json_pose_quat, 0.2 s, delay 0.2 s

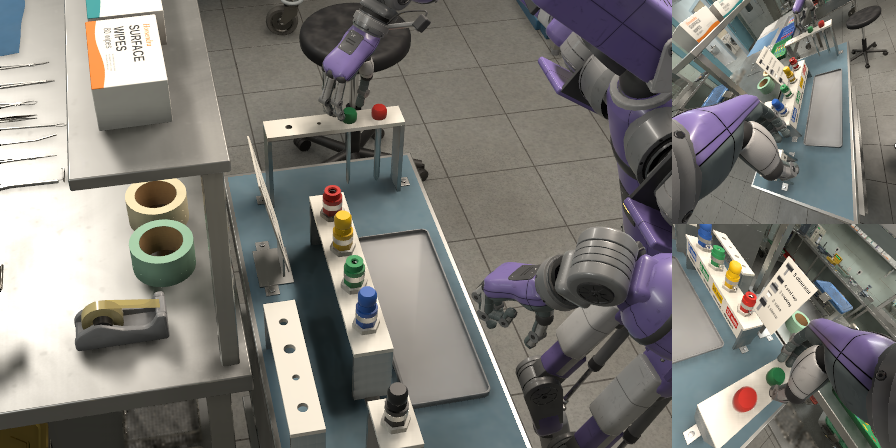R 458 -288 195, 1 0 -100, 86 51 0, 37, tips 15 21 125, 23 73 125, 6 73 126, -10 40 66. L 369 331 273, 0 0 -100, -58 82 0, 40, tips 15 -19 125, 23 -74 125, 6 -75 126, -10 -40 66. Base. Camera 773 1155 1268, -15 -72 -68, -98 19 1
{"right": {"position": [0.458, -0.288, 0.195], "rotation": [0.003, 0.492, 0.870, 0.000], "gripper": 0.037, "thumb": [0.015, 0.021, 0.125], "index": [0.023, 0.073, 0.125], "middle": [0.006, 0.073, 0.126], "ring": [-0.010, 0.040, 0.066]}, "left": {"position": [0.369, 0.331, 0.273], "rotation": [0.002, 0.302, -0.953, 0.000], "gripper": 0.040, "thumb": [0.015, -0.019, 0.125], "index": [0.023, -0.074, 0.125], "middle": [0.006, -0.075, 0.126], "ring": [-0.010, -0.040, 0.066]}, "base": [0.000, 0.000, 0.000]}

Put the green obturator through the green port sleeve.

{"right": {"position": [0.458, -0.288, 0.183], "rotation": [0.005, 0.493, 0.870, -0.001], "index": [0.023, 0.072, 0.125], "ring": [-0.010, 0.041, 0.066]}, "left": {"thumb": [0.015, -0.020, 0.125], "index": [0.023, -0.075, 0.126]}}
